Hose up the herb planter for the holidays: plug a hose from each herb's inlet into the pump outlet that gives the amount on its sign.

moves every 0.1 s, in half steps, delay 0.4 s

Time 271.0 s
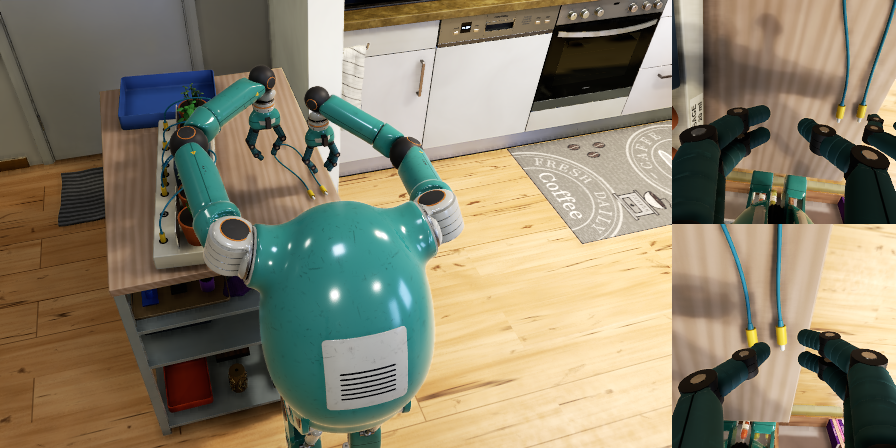C545 R496807617505600495590497543025t500479645i512520647m488521646e555765583 L458793609500600493593503537025t500522645i512479646m488480647e416740550

hold
hold
R500522493m500501500e508506498
R501546487t500505499i500496499m500497499e517510499
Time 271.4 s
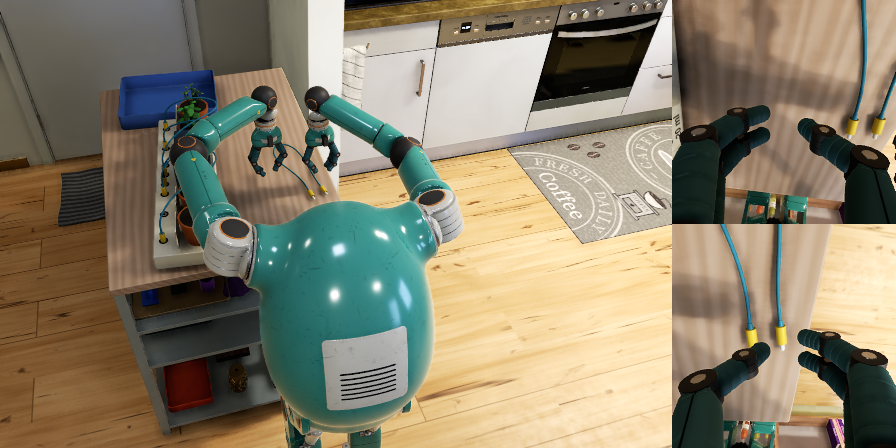C545 R496807617505600495590497543025t500479645i512520647m488521646e555765583 L459803608501600493593502537025t500522645i512479646m488480647e416744550

R502560485t500502500i500498500m500498500e523508500
R503560488t500506498i500495499m500496499e519512500
R503548492t500499501i500500501m500499501e511516497
R502534497m500500501
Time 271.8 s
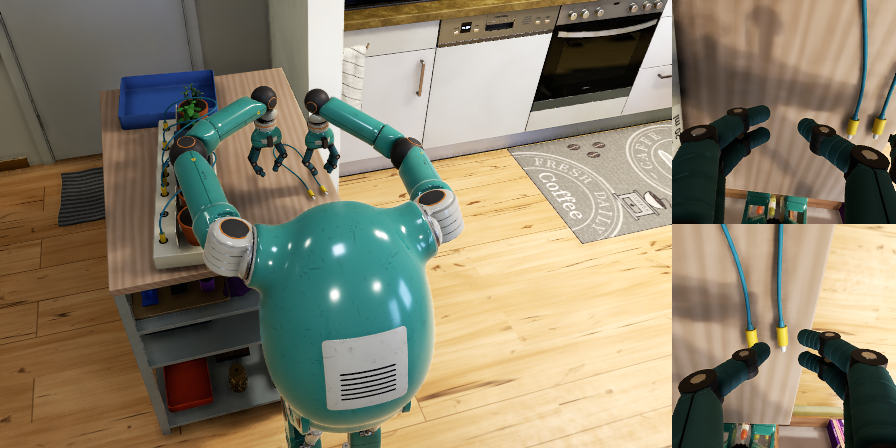C545 R495810616505600495590497543025t500479645i512520647m488521646e556766583 L459802608501600493593502537025t500522645i512479646m488480647e416744550

R501520498
R500512500i500501500
hold
hold
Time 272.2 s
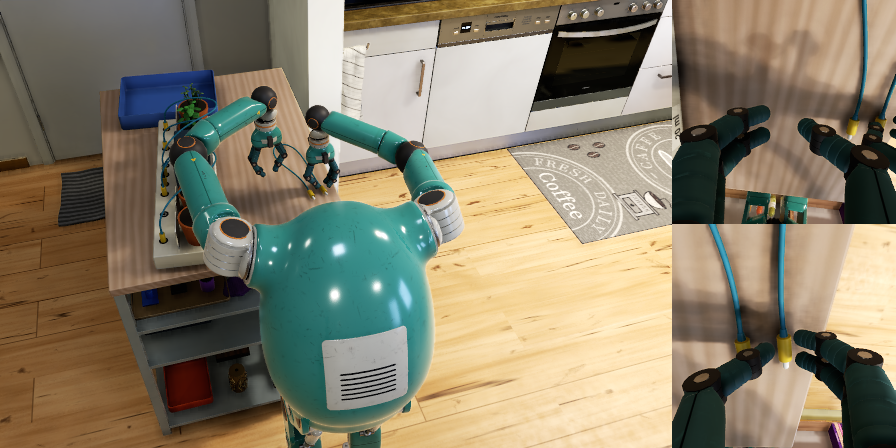C545 R496821614505600495590497543019t500482645i512517646m488518646e559769582 L459803608501600493593502537025t500522645i512479646m488480647e416744550

hold
R500502500t500506500i500494500m500494500
hold
Rm500494500
Rt500506500i500494500m500494500
Rt500501500i500494500m500499500
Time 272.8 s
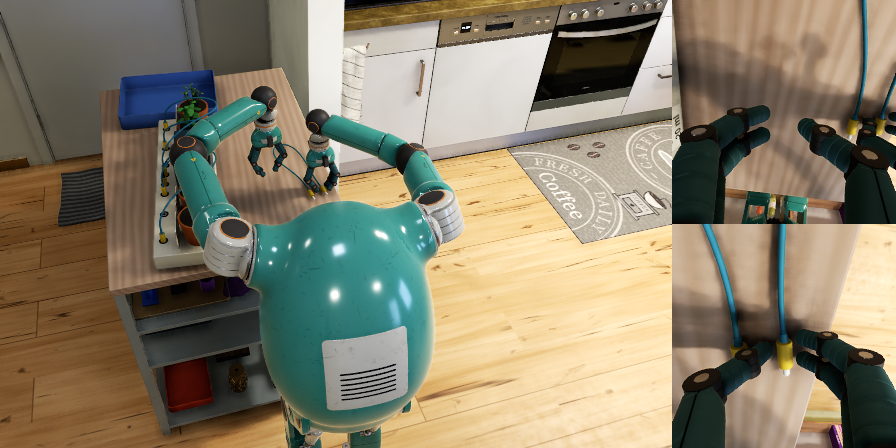C545 R496823614505600495590498543021t500481646i512519647m488519647e559770582 L459802608500600493593502537025t500522645i512479646m488480647e416744550

Ri500497499
Rt500513494i500491496m500489495
R500504500t500526486i500482491m500479490
Rt500534479i500476487m500473486
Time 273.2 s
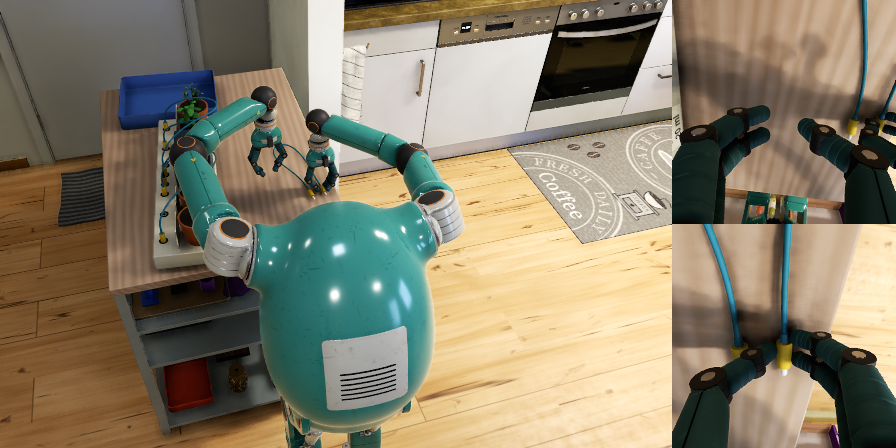C545 R496823614505600495590498543011t500485646i512513647m488513647e559770582 L459802608501600493593502537025t500522645i512479646m488480647e416744550

Rt500532480i500475487
R500494500
R503486499502500501500t500530481 L503500502
R513476494505500508500 L518502502
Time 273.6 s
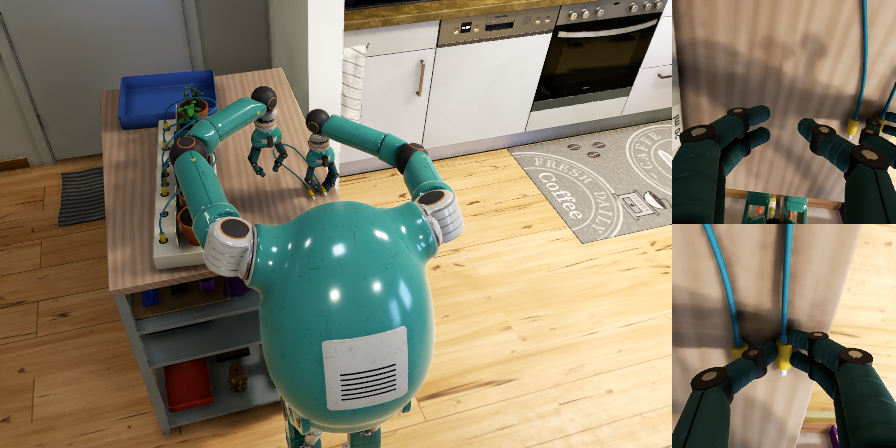C545 R496823614505600495590498543007t500487645i512511647m488512647e559770582 L459803608501600493593502537025t500522645i512479646m488480647e416744550

R528474489505500515500 L538506503
R549476481509500524500 L563510504
R564478476513500532500 L581512506
R557484476511502528500 L590514506
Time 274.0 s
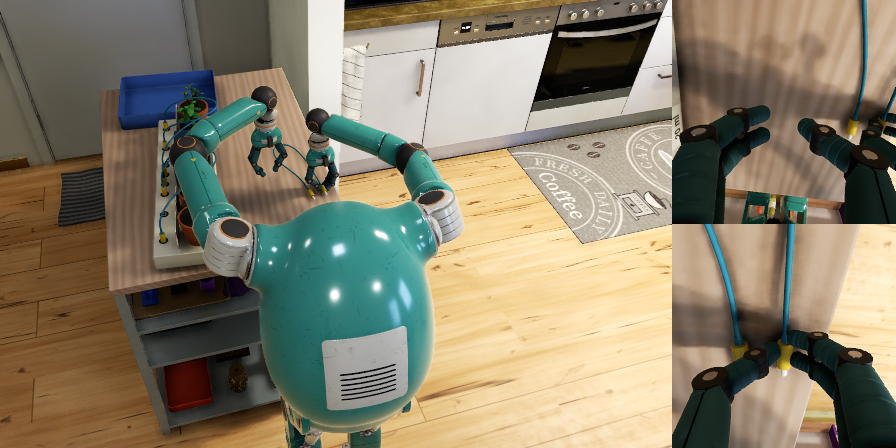C545 R496822614505600495590498543005t500489644i512511646m488512647e560770582 L459803608501600493593502537025t500522645i512479646m488480647e416744550

R539486482507502519500 L587512507
R518492490504500509500 L565510505
L543506503
L521504501
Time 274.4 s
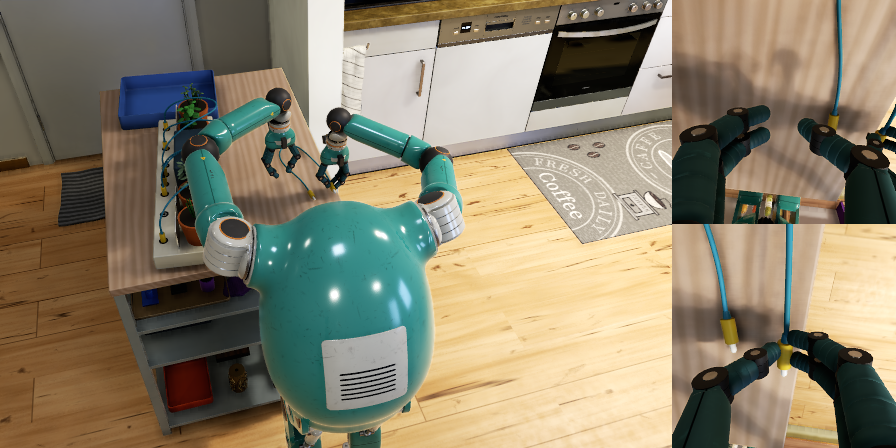C545 R505817610488599502590510543005t500489644i512511646m488512647e580773580 L471805609501600493593502537025t500522645i512479646m488480647e424745554

hold
L500500500
hold
R500500500499500502500 L502500497500502500500
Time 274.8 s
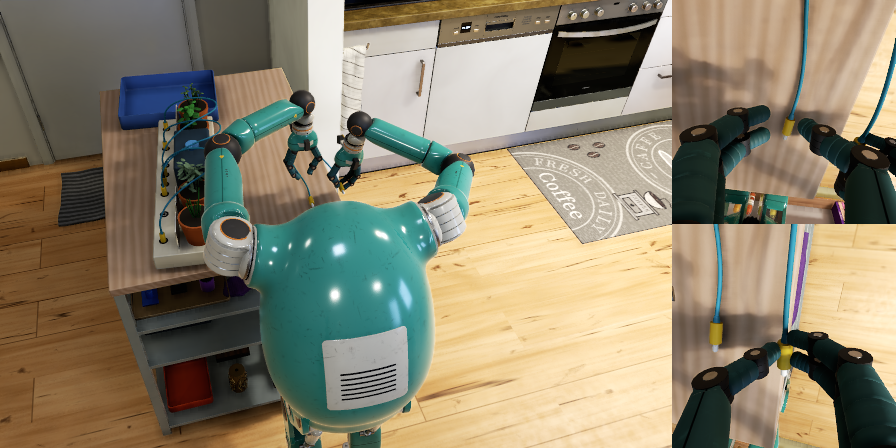C545 R510815608479598506589516543005t500489644i512511646m488512647e590774577 L486807610500600493593502537025t500522645i512479646m488480647e437746557

R503502502494500517500 L511506483500512500500
R510502504486500534500 L517512468500522500500
R514502504483500543500 L521514462500524500500
R513502506483500546500 L519512465500522500500
R510504504483500546500 L511508479
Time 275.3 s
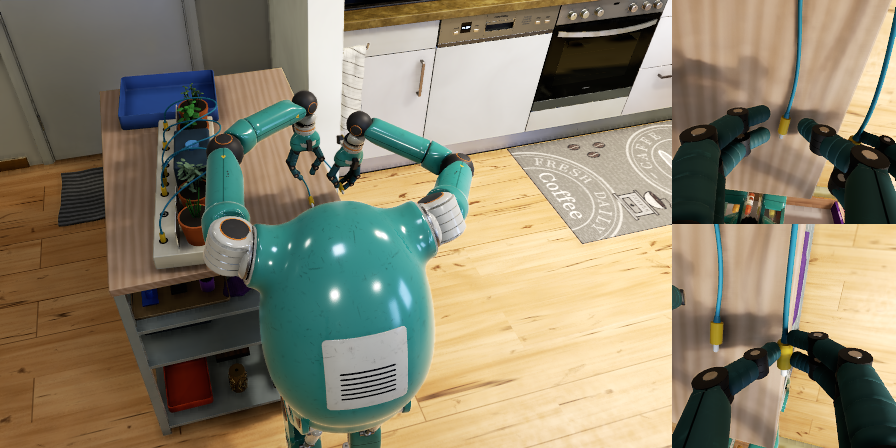C545 R510815608479598505589517543005t500489644i512511646m488512647e590774577 L487807610500600493593502537025t500522645i512479646m488480647e437746557

R510502504484500542500 L503502492500504500500
R507502504491500525500
hold
hold
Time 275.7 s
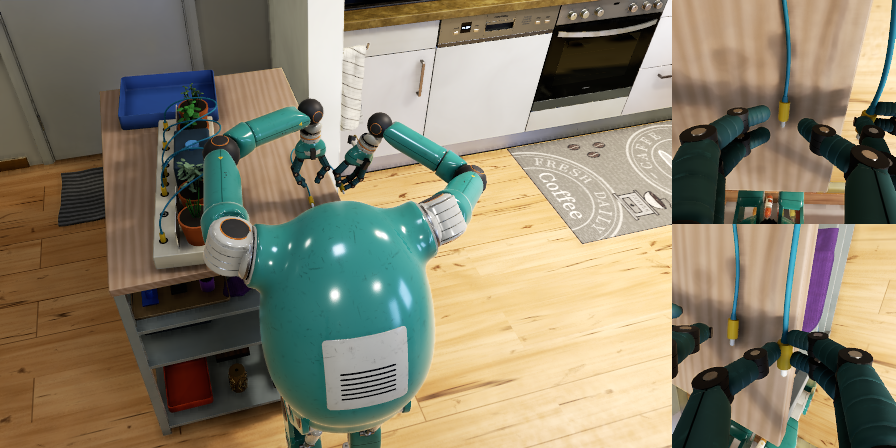C545 R512815608449586493578550539005t500489644i512511646m488512647e602783568 L491809602499600493598502520025t500522645i512479646m488480647e434748556

hold
hold
hold
R500500500496500510500 L500532500
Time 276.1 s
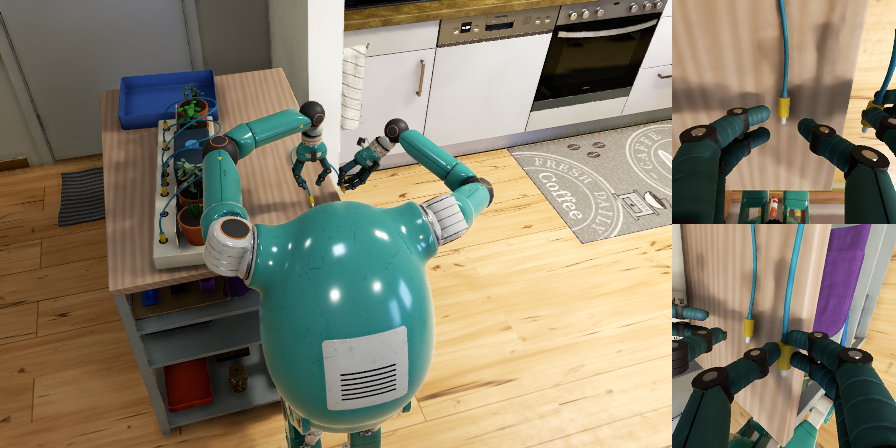C545 R513815609436576489569563536005t500489644i512511646m488512647e604786565 L491809601499600493598502519025t500522645i512479646m488480647e434748556

R501500498493500519500 L501564498t500495499i500503499m500504499
R503504499491500523500 L502570497t500498500i500502500m500502500
R502502501492500521500 L502554497t500494498i500505499m500505499
R502502501494500513500 L499536497t500501501i500500501m500500501
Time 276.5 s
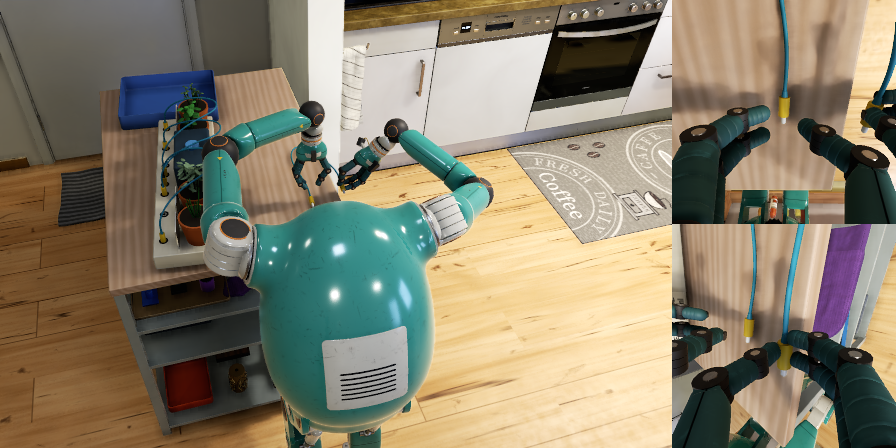C545 R513815609434575488567565535005t500489644i512511646m488512647e604786565 L491811602499600494598502519025t500522645i512479646m488480647e434749556

R500500500 L498520499
Lm500498500
hold
L500504500
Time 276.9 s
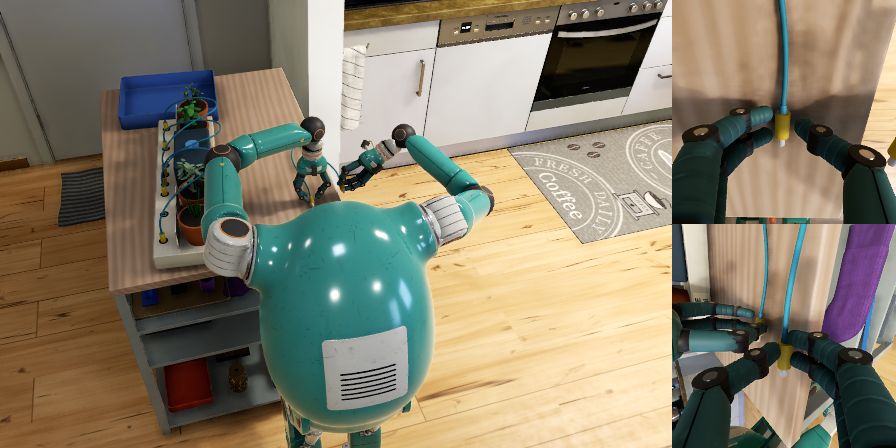C545 R513815609425564484558575531005t500489644i512511646m488512647e605790562 L491823601499600493598502519018t500517644i512482646m488483646e435755556

Lt500503500
Lt500497500i500504500m500504500
Lt500496500i500505500
L499504502m500504500
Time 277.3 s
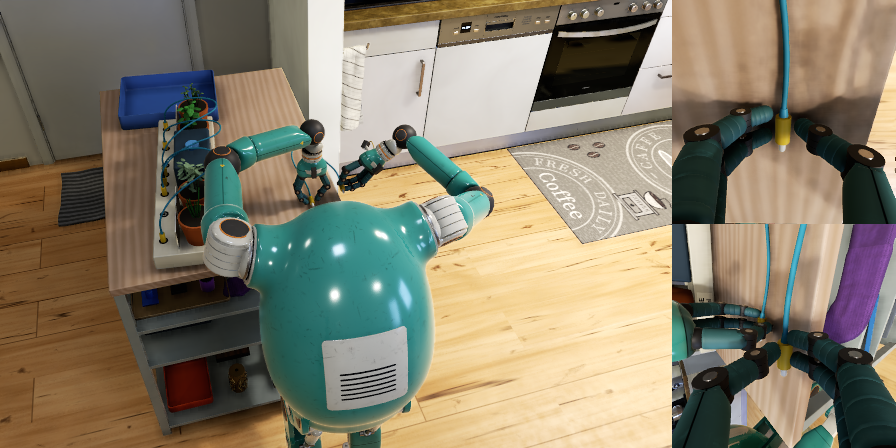C545 R513815609425564484558576531005t500489644i512511646m488512647e604791562 L491824601500600494598502519020t500518645i512482647m488481646e435756556

Lt500496500i500505500m500504500
Lt500496500i500505500m500504500
Lt500501500i500505500m500505500
Lt500499500i500501500m500501500
Lt500488495i500509496m500509496
Lt500475487i500517491m500517491
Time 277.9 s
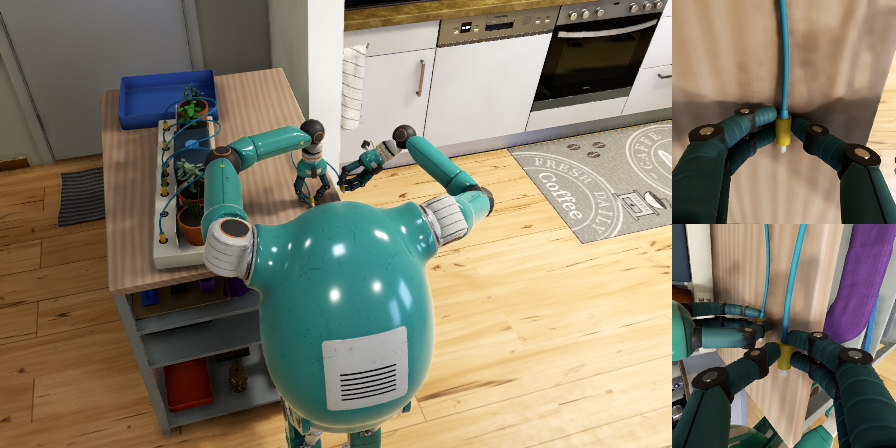C545 R513815609425564484558576531005t500489644i512511646m488512647e604791562 L491824601499600494598502519012t500515645i512486647m488486647e435756556

Lt500468480i500524487m500524487
Lt500470482i500524488m500524488
hold
hold
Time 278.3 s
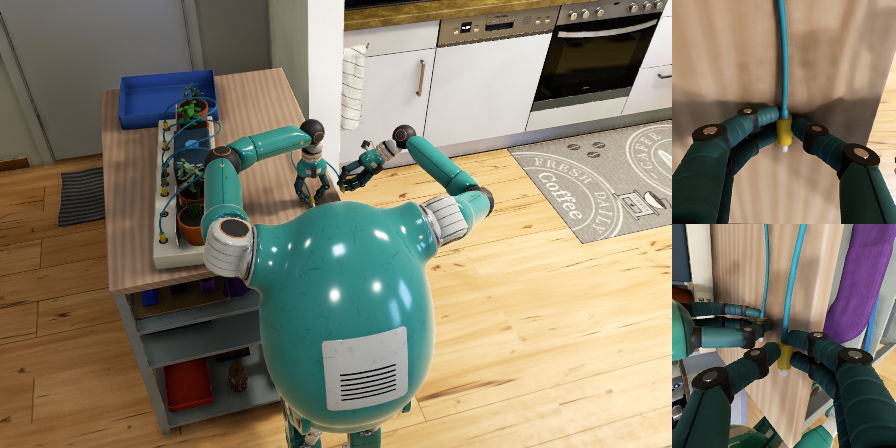C545 R513815609425564484558576531005t500489644i512511646m488512647e604791562 L491824601499600494598502519008t500513645i512488646m488488646e435756556

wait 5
L500500500
L500490500
R500496500502502501500 L497474501
R501478503508506498500e514482500 L494450501503502499500
R503456507515510495500 L486434500507504500500
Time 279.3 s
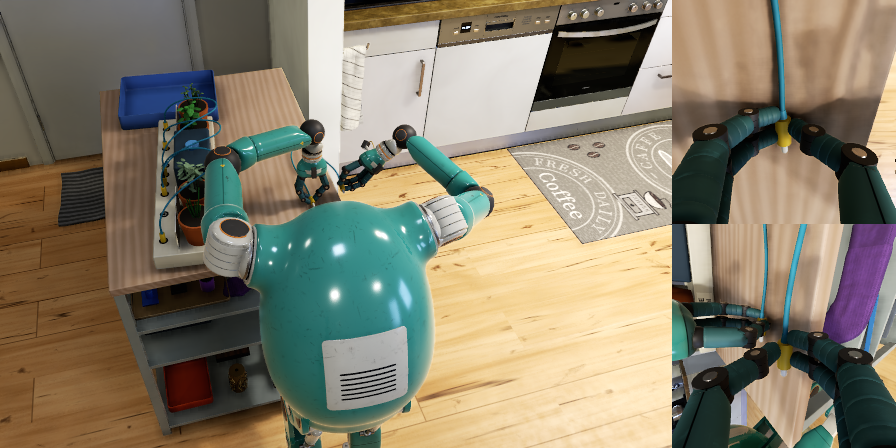C545 R513815609425564484558576531005t500489644i512511646m488512647e604791562 L491824601500600494598502519006t500512644i512489646m488488646e435756556

R504426512525516490500 L467422496519506495500
R507410516534520483500 L446418492530510493500
R507394519543522480500 L433410494539512494500
R506392518545520476500 L429408496543510496500
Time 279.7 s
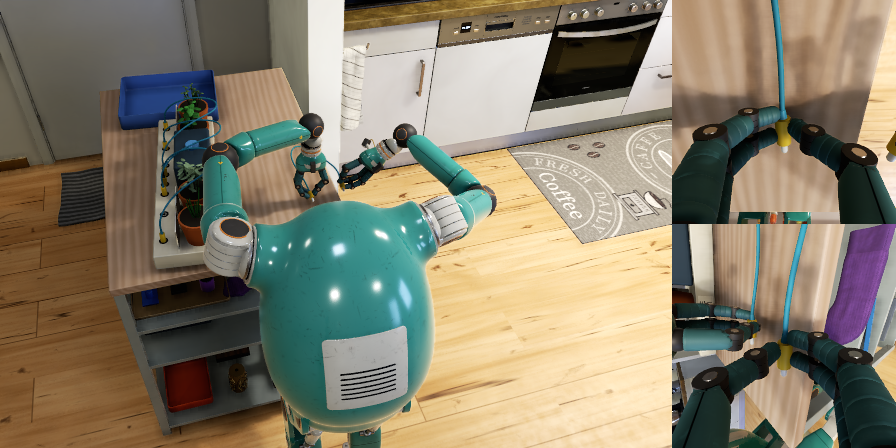C545 R513812610425565489559574532005t500489644i512511646m488512647e606789562 L490817601500600495598501518006t500511644i512489646m488488646e434753556

R508392517548518476500 L427408500542508498500
R507394519549516474500 L426406501543508499500
R507396519549514474500 L425408503544506501500
R507394519550510477500 L425408503543504503500
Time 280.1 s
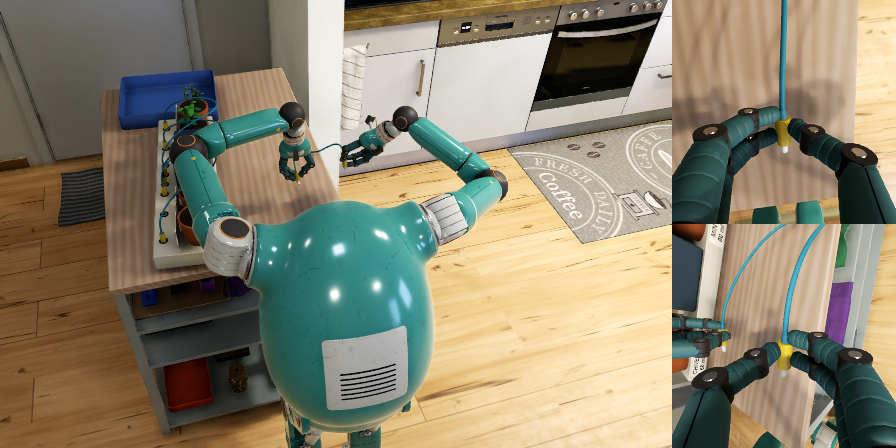C545 R515790614436574522575552541005t500489644i512511646m488512647e612773565 L477796601505597523599493510006t500511644i512489646m488488646e410740547

R507398519548508480500 L427408504543504506500
R508404517544506485500 L428408502542504507500
R506426513535504489500 L428410502544504509500
R505450510523502493500 L432416500541504509500
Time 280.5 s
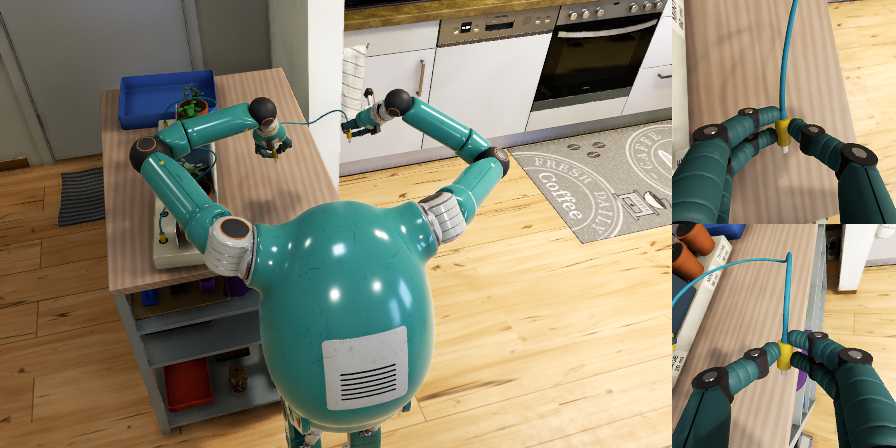C545 R517770618451571551585525546005t500489644i512511646m488512647e610762569 L463778603506587549600491503006t500511644i512489646m488488646e397734537

R503474507511500497500 L446432500532504508500
L462452500524502508500
L480476502
R500502500500502500500 L494494501504500500500
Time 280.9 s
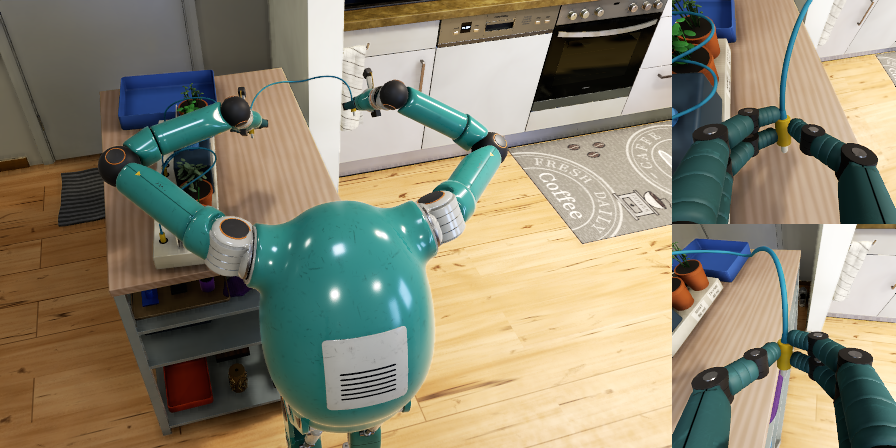C545 R518751622460557572588502547005t500489644i512511646m488512647e608753572 L447758604504567574600496498006t500511644i512489646m488488646e384729521

hold
hold
R500500500
L500500500
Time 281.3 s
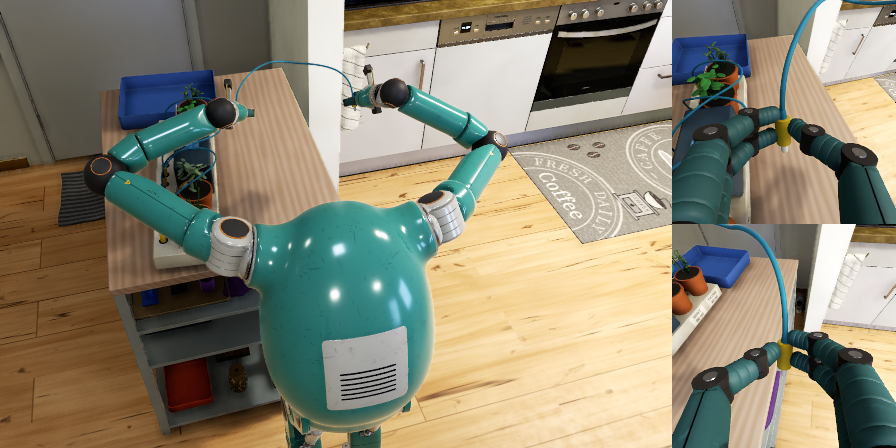C545 R519749623461555573588500547005t500489644i512511646m488512647e608752573 L440749605503556583600500496006t500511644i512489646m488488646e379728511

hold
hold
hold
hold
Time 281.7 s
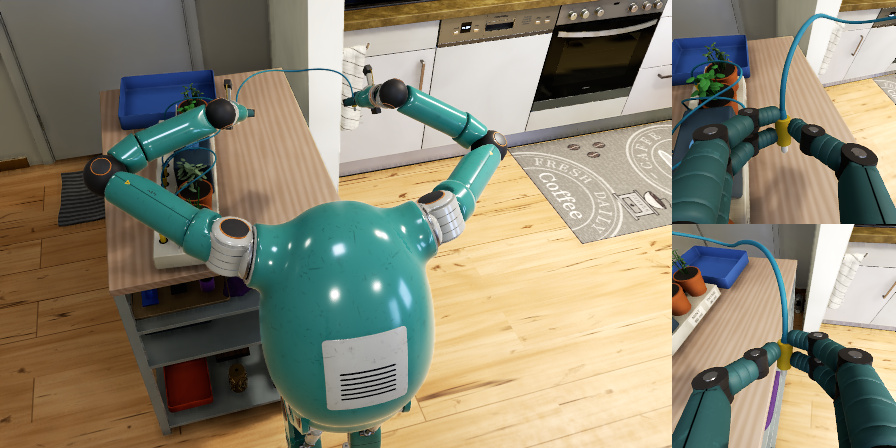C545 R518749623461555574589500546005t500489644i512511646m488512647e607751573 L440749605503555583600500496006t500511644i512489646m488488646e379728511

hold
hold
hold
hold
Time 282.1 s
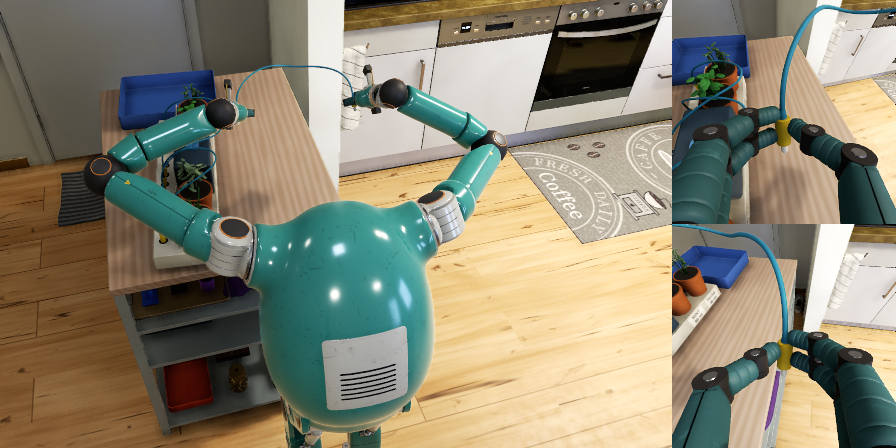C545 R518749623461555574589500546005t500489644i512511646m488512647e607751573 L440749605503555583600500496006t500511644i512489646m488488646e379728511

hold
hold
hold
B499501498
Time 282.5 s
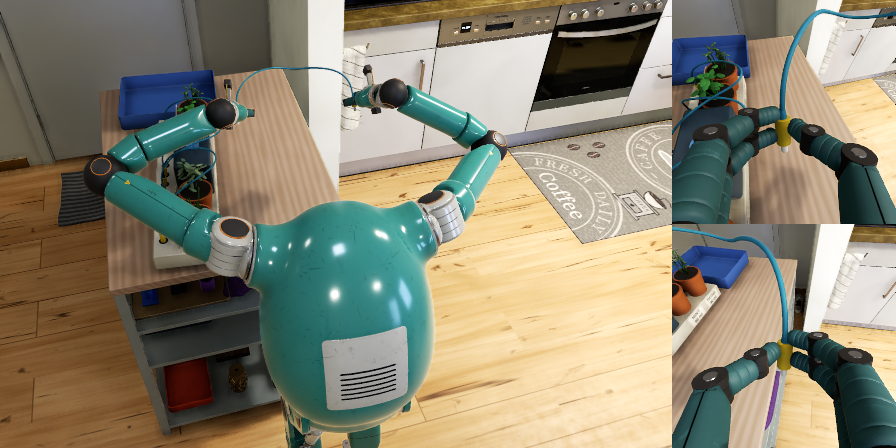C545 R518749623461555574589500546005t500489644i512511646m488512647e607751573 L440749605503555583600500496006t500511644i512489646m488488646e379728511

B497504491
B494509481
B491513471
B488518462
B486522453
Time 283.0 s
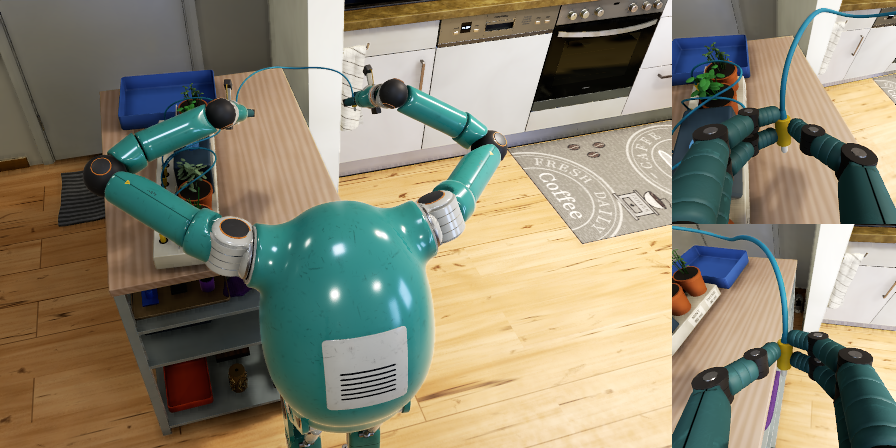C545 R519749623461556574589500546005t500489644i512511646m488512647e607751572 L440749605503555583600500496006t500511644i512489646m488488646e379728511

B484526445
B482530438
B480533432
B479535427
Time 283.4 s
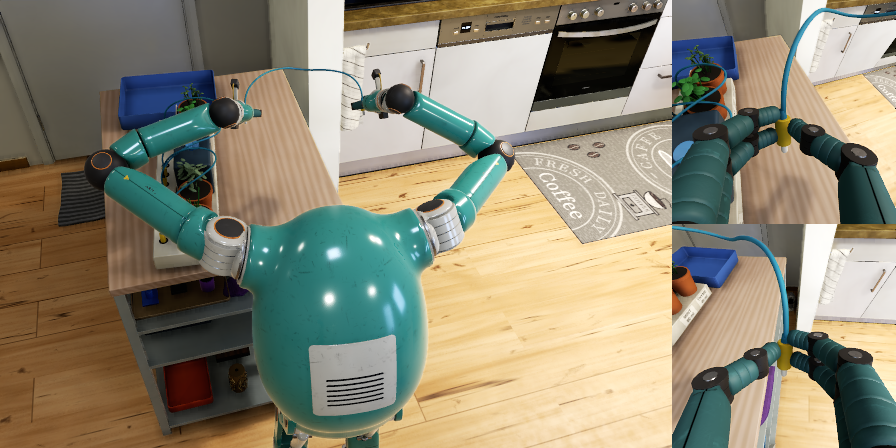C545 R526749617467556576592500539005t500489644i512511646m488512647e610751560 L447749605510555583599500488006t500511644i512489646m488488646e378728517

B478537423
B477538420
B477539418
B477540418
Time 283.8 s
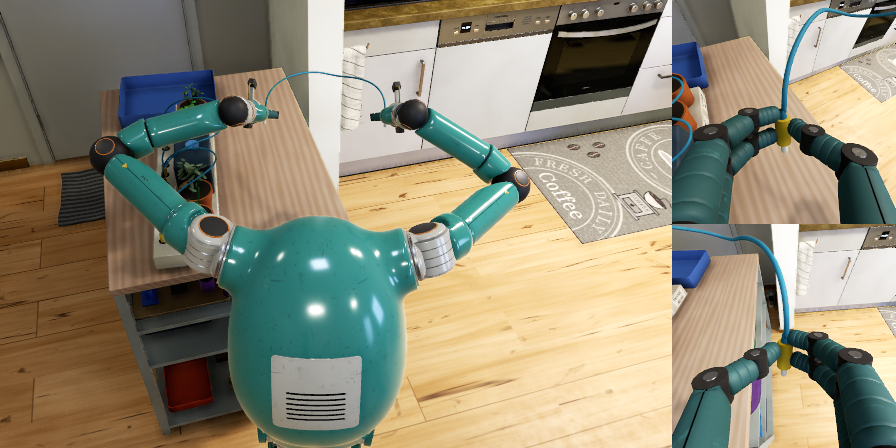C545 R541749602481555581598500522005t500489644i512511646m488512647e614752531 L461749605525555580596500471006t500511644i512489646m488488646e377728530

R499500502 B477539419
B477538421
B478536424
B480534429
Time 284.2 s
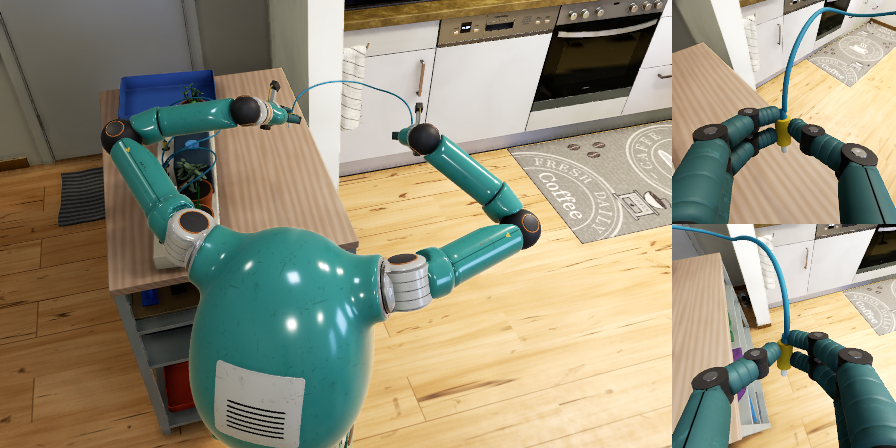C545 R556749579501555583600500499005t500489644i512511646m488512647e610752492 L479749600543555572586500449006t500511644i512489646m488488646e380728547

B481531434
B483528441
B485524449
B487520458
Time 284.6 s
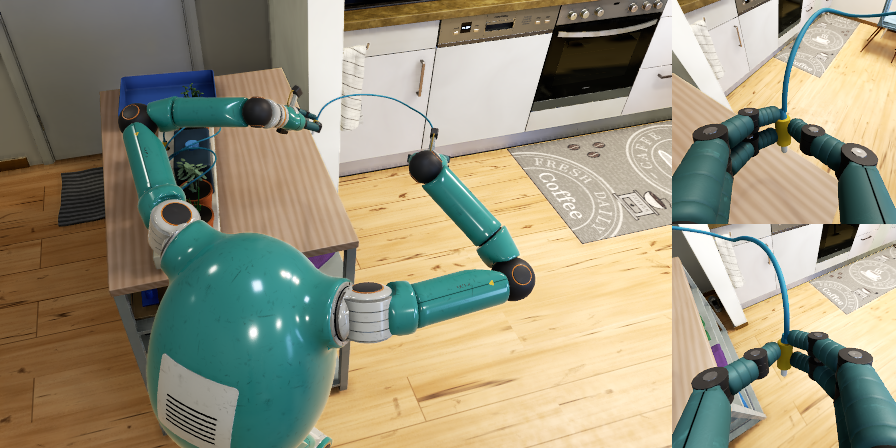C545 R565749552521555581597500475005t500489644i512511646m488512647e597752456 L495749592558555560572500430006t500511644i512489646m488488646e387728564

B490515466
B493511475
B495507486
B497503494
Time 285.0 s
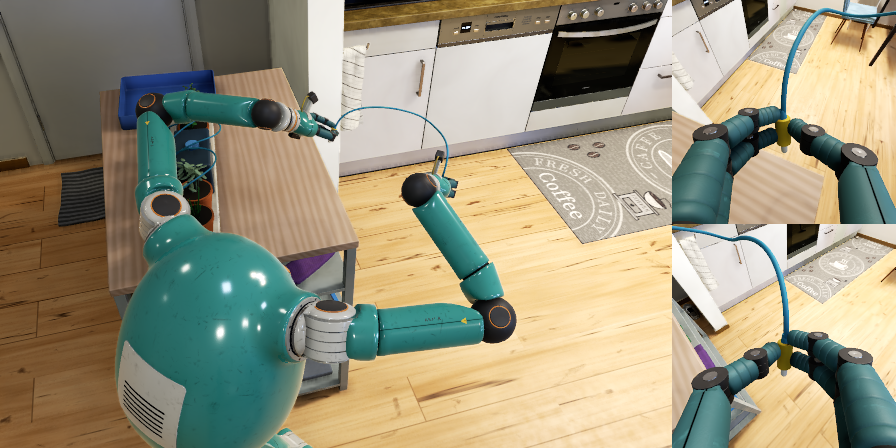C545 R568749532535555576591500458005t500489644i512511646m488512647e582752431 L506749583568555548558500418006t500511644i512489646m488488646e394728575

B495501495
B489502489
B482505480
B474508472
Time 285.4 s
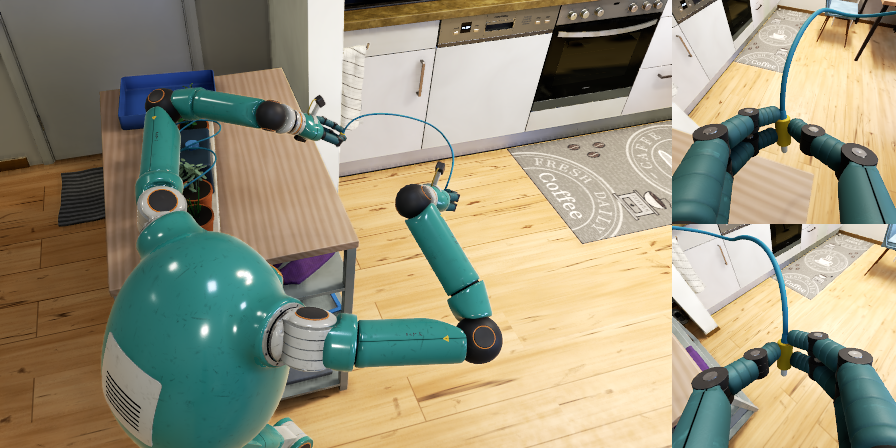C545 R568749523541555573587500451005t500489644i512511646m488512647e574751421 L510749579572555543551500414006t500511644i512489646m488488646e398728579

B467511465
B461513458
B456515451
B451516445
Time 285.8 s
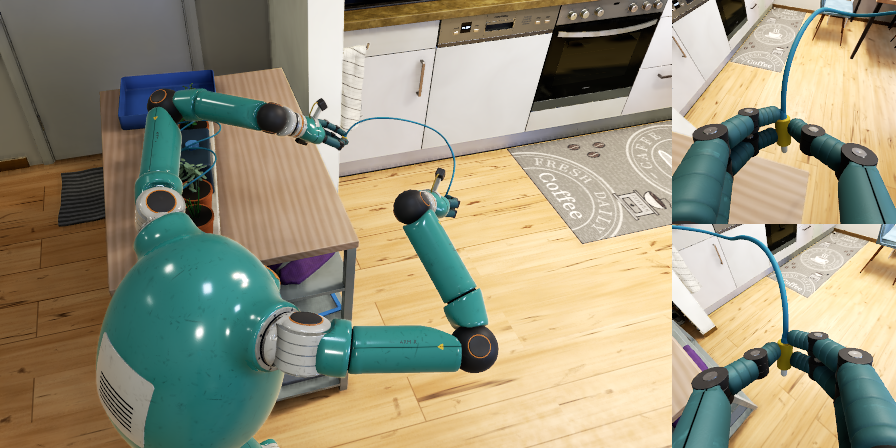C545 R567749516543556571586500448005t500489644i512511646m488512647e570752415 L511749574573555540548500413006t500511644i512489646m488488646e399728578

B446518440
B441520436
B438521432
B436522429
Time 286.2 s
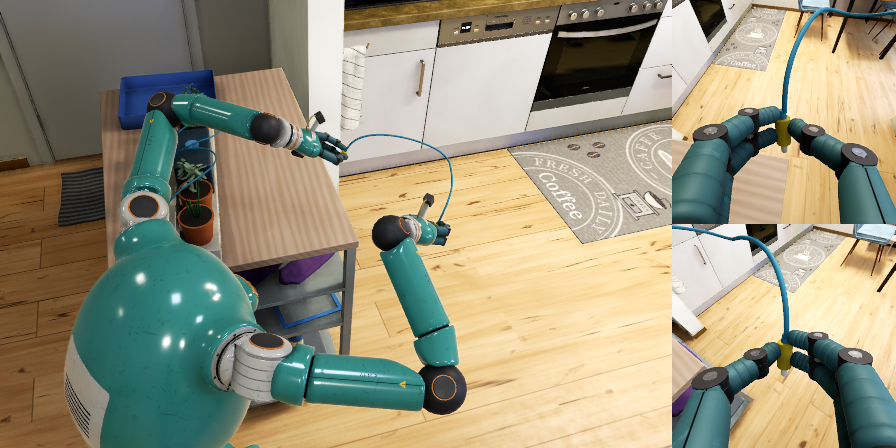C545 R559749493551556565579500438005t500489644i512511646m488512647e550751391 L511749557577555531537500407006t500511644i512489646m488488646e400728574

B434523427
B432524425
B431525424
B431525423
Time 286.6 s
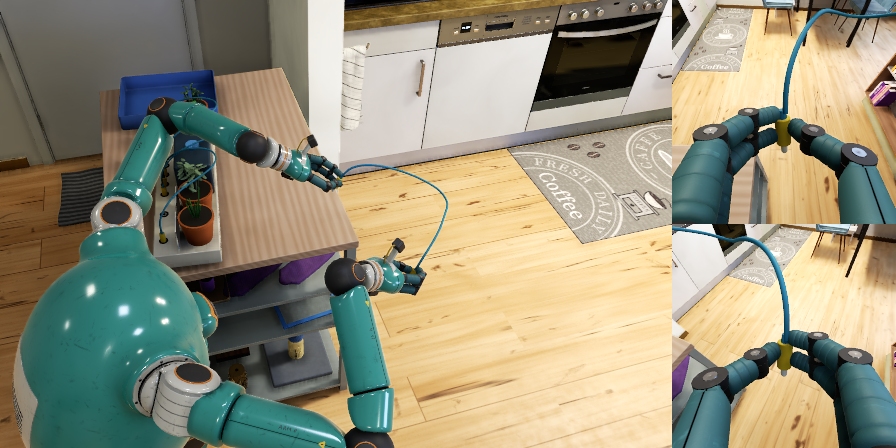C545 R542749458563555555566500425005t500489644i512511646m488512647e513752360 L506749530582555516519500402006t500511644i512489646m488488646e401728568

B432524424
B433523426
B435522429
B438521432
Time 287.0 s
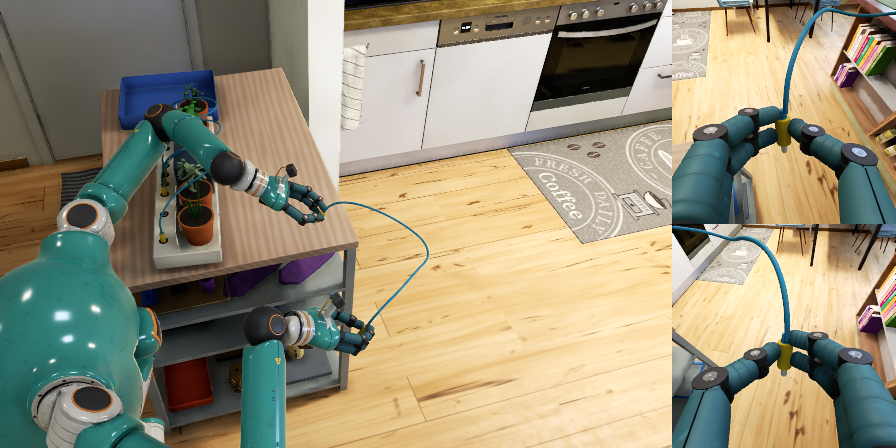C545 R513749422573555540547500412005t500489644i512511646m488512647e464752333 L495749500583555498497500400006t500511644i512489646m488488646e400728561

B442520436
B446519440
B451517446
B456514452
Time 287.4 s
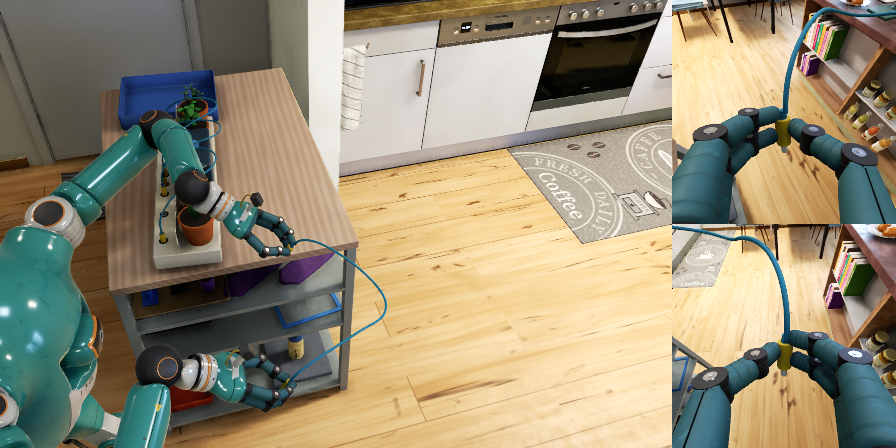C545 R473749391581555520524500403005t500489644i512511646m488512647e398752316 L474749471580555477473500404006t500511644i512489646m488488646e398728552

B462512458
B468510464
B474508472
B481505480
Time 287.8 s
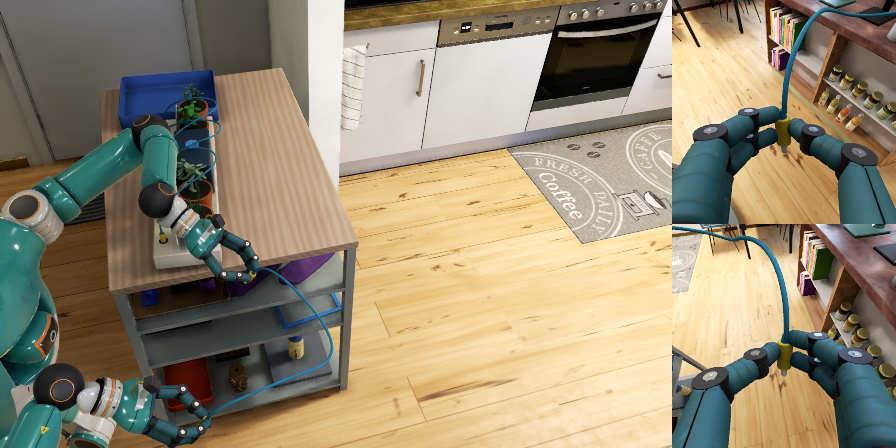C545 R445749377583555508509500400005t500489644i512511646m488512647e365752314 L458749456576555465458500409006t500511644i512489646m488488646e396728549

B488503487
hold
hold
hold
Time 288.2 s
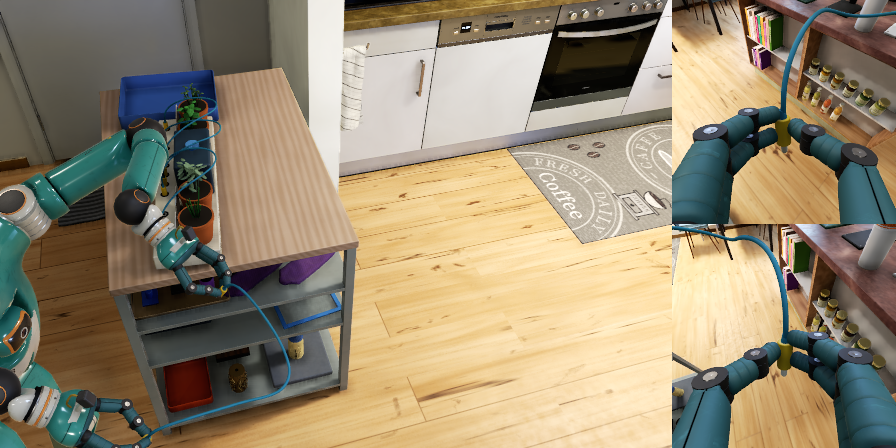C545 R424749370583555498498500400005t500489644i512511646m488512647e337752316 L446749447571555457448500414006t500511644i512489646m488488646e394728546

B499500499
hold
hold
hold
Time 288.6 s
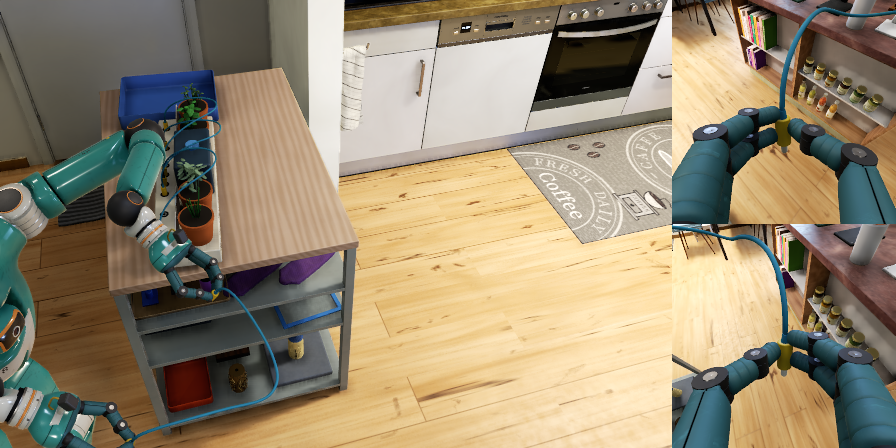C545 R419749369583555496495500400005t500489644i512511646m488512647e332751317 L443749445570555455446500416006t500511644i512489646m488488646e393728545

hold
hold
B499502502
B496505505
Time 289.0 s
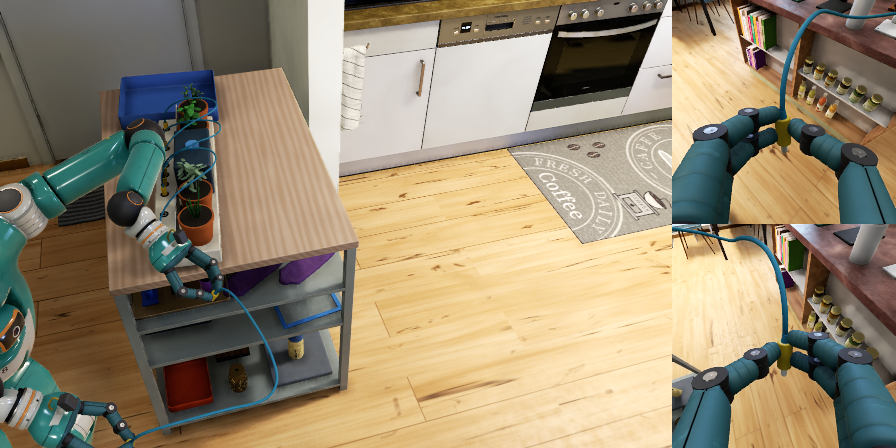C545 R419749368583555496495500400005t500489644i512511646m488512647e331751317 L443749445570555455446500416006t500511644i512489646m488488646e393728545

B492509508
B488514511
B484518514
B481521517
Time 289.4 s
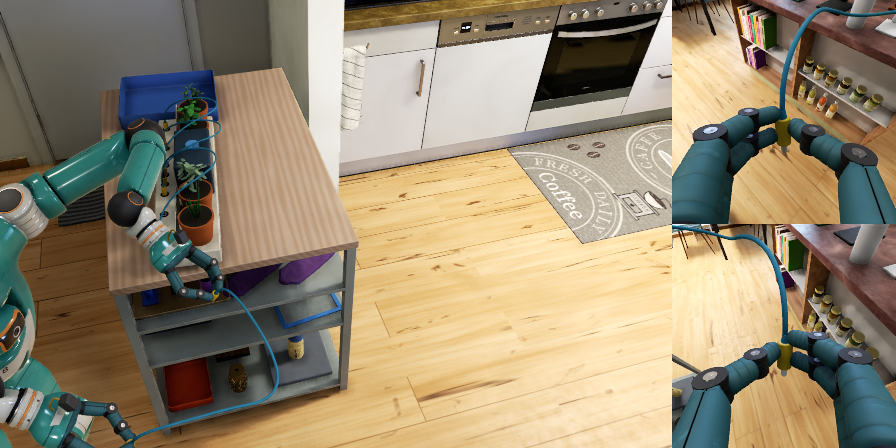C545 R419749369583556496495500400005t500489644i512511646m488512647e332751317 L443749445570555455446500416006t500511644i512489646m488488646e393728546

B478523521
B476526523
B473530525
B471532527
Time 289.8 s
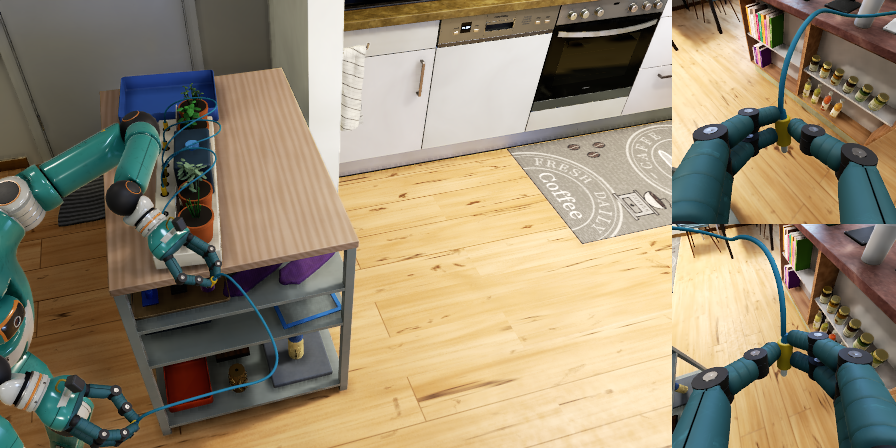C545 R419749379583556499499500400005t500489644i512511646m488512647e333751325 L440749456572555458449500414006t500511644i512489646m488488646e387728555

B469534530
B467535531
B466537532
B465538532
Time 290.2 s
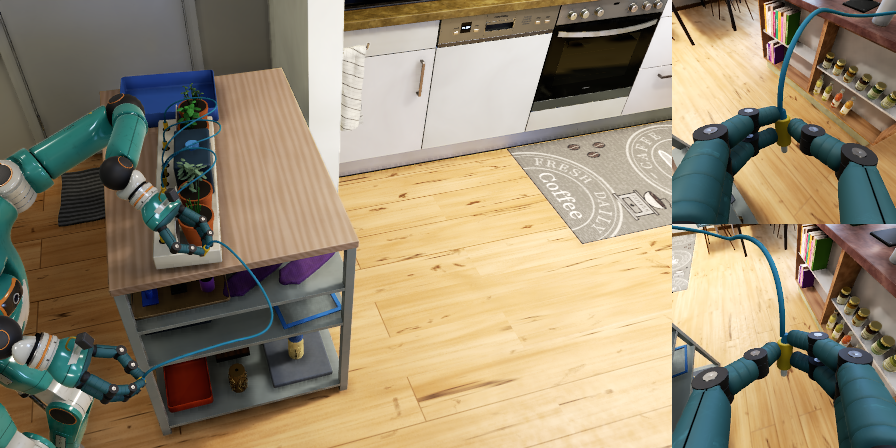C545 R417749401583556505505500400005t500489644i512511646m488512647e334751341 L433749479574555462455500411006t500511644i512489646m488488646e373728575

B465538532
B465538533
B465537533
B466536532
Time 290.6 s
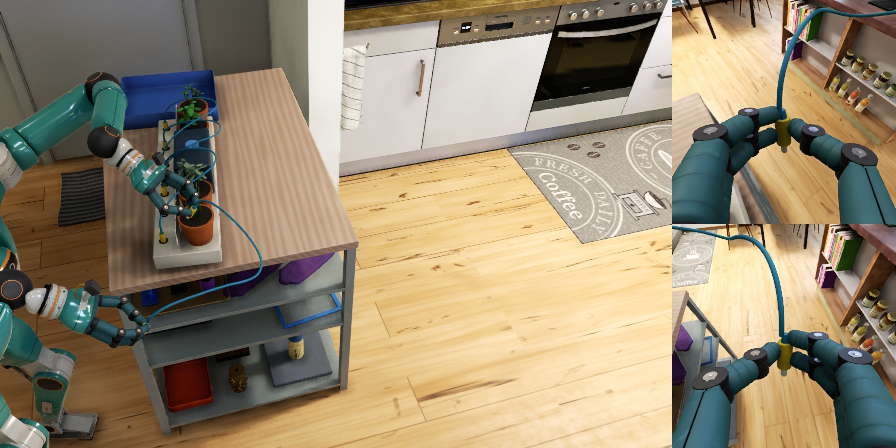C545 R410749435582556513516500401005t500489644i512511646m488512647e335751370 L418749515578555470464500407006t500511644i512489646m488488646e346728606

B467535530
B468534529
B470532527
B473530525
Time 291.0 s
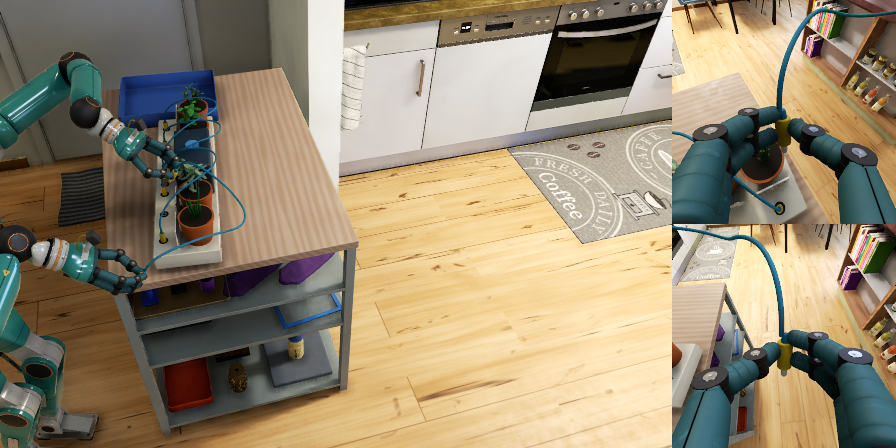C545 R403749462581556520524500403005t500489644i512511646m488512647e333751388 L404749543580555477473500404006t500511644i512489646m488488646e327728625

B476527523
B479524521
B482520518
B485517515
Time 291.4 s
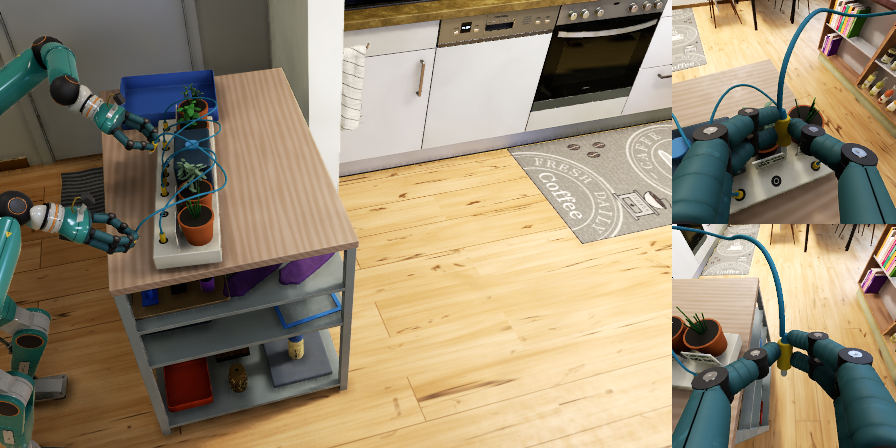C545 R390749493578555528533500406005t500489644i512511646m488512647e328751414 L384749572582555485482500402006t500511644i512489646m488488646e297728648

B488513511
B491510508
B495505504
hold
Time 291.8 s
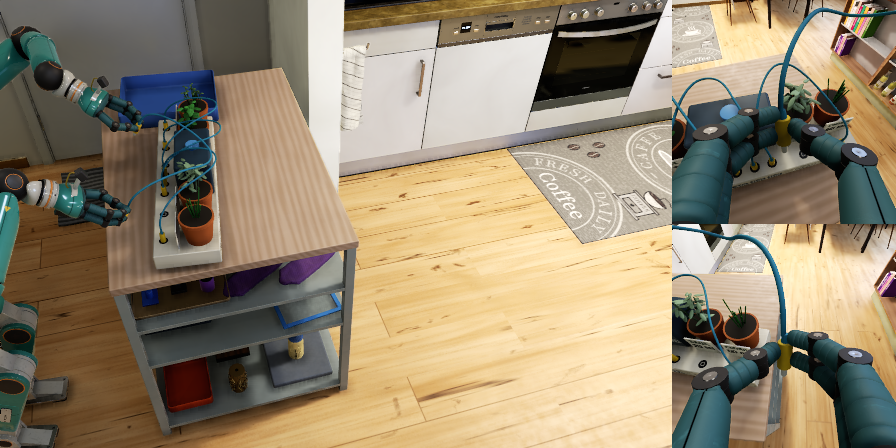C545 R383749509577556532538500408005t500489644i512511646m488512647e326751424 L372749588583555489487500401006t500511644i512489646m488488646e284728657

hold
hold
hold
hold
